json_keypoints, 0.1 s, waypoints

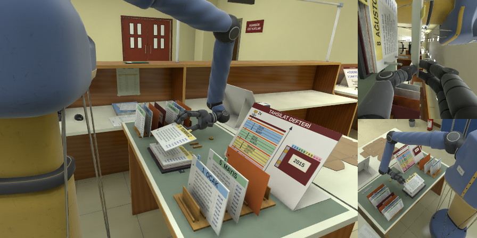R 399 -523 936, -27 96 -4, -2 4 100, 0, tips 0 -10 176, 15 10 177, -15 10 178. Base. Camera -664 -379 1333, 94 -12 -33, -12 -99 3
{"arm": {"points": [430.6, -638.7, 941.6, 398.8, -523.6, 926.4, 398.4, -522.8, 946.4], "thumb": [0.0, -10.0, 175.7], "index": [15.2, 10.3, 177.4], "middle": [-15.2, 10.1, 178.4]}, "base": [0.0, 0.0, 0.000]}

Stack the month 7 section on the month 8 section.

{"arm": {"points": [429.6, -635.4, 926.2, 397.5, -519.8, 916.4, 397.4, -519.8, 936.4], "thumb": [0.0, 12.5, 163.9], "index": [15.2, -7.0, 169.0], "middle": [-15.2, -9.7, 168.3]}, "base": [0.1, 0.0, 0.000]}
